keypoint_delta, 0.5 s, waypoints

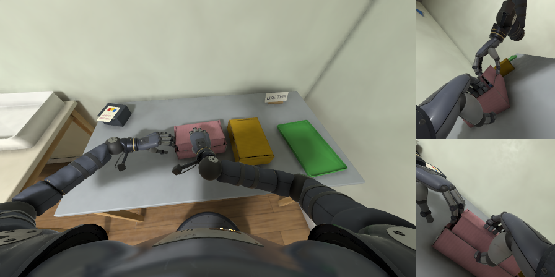R -59 528 343, -13 89 44, -24 -46 85, 58, tips 15 11 124, 21 84 125, 4 85 125, -13 83 122, -28 85 109. L -181 567 338, 61 77 16, -75 64 -18, 53, tips 15 -13 125, 21 -81 125, 4 -81 125, -12 -81 122, -28 -83 109. Base. Head 0 55. Camera 1392, 0 82 57, 100 0 0

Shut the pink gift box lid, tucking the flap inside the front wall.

R493511522524503416514543453t500495501i501506501m501505501r500505500l500504501 L501507500506492501486513497t500499500i500504500m500510498r500500500
